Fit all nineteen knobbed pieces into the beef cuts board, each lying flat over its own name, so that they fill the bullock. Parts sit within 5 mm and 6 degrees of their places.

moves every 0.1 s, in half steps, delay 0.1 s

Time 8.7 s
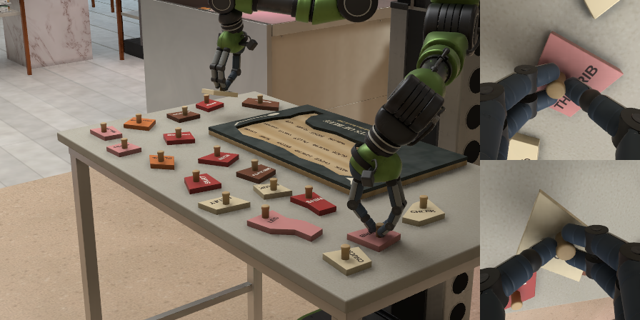C520 R486626765475592471441462429003t500490645i512510646m488510646e574572755 L560644569508600496409509541002t500511645i512491647m488492646e605571642

R424484383488584514500
R462496362494588507500
R502500353497588503500
R554502362499586498500
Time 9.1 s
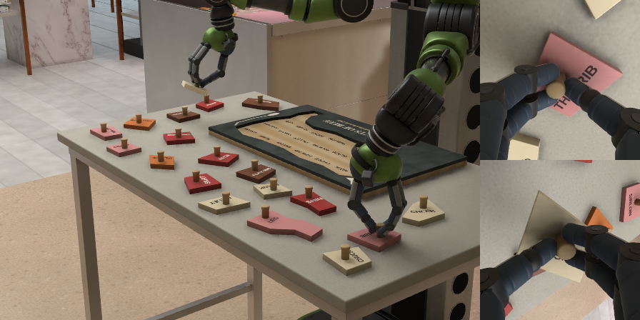C520 R471621746452586482420449468003t500490645i512510646m488510646e570573760 L560644569508600496409509541002t500511645i512491647m488492646e605570642

R593502377498586494500
R623506412497586488500
R638510447495586483500
R624526480491572473500
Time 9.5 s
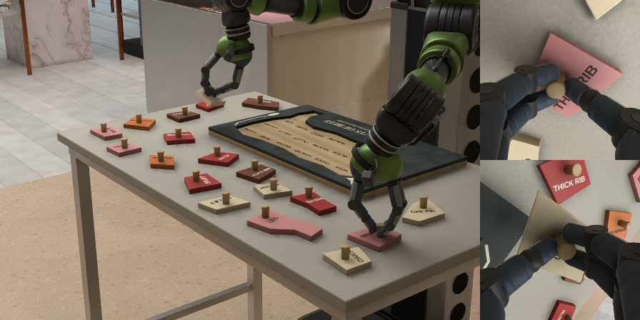C520 R484622724451587508414451513002t500490645i512510646m488509646e569573769 L560644569508600496409509541002t500511645i512491647m488492646e605571642

R594550501487554469500
R555562511478532459500
R523564512472516451500i500495498
R505546507472506455500
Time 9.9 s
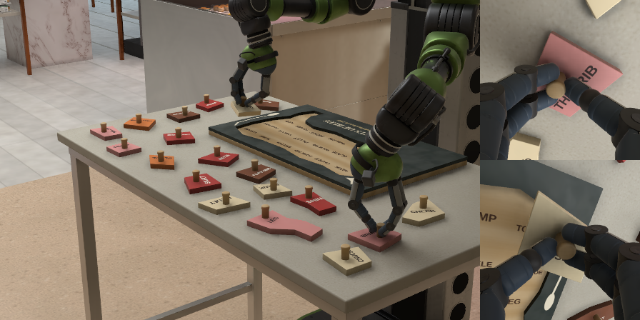C520 R502629722473595516418468547002t500490645i512510646m488509646e572571773 L560644569508600496409509541002t500511645i512491647m488492646e605571642

R499526503
hold
hold
hold
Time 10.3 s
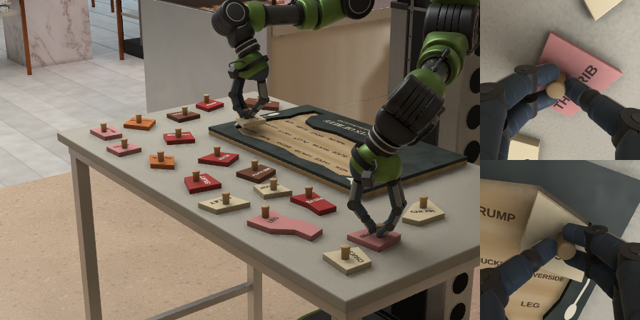C520 R503635723492600505415491552002t500490645i512510646m488509646e570573767 L560644569508600496409509541002t500511645i512491647m488492646e605570642

hold
hold
hold
R501500502
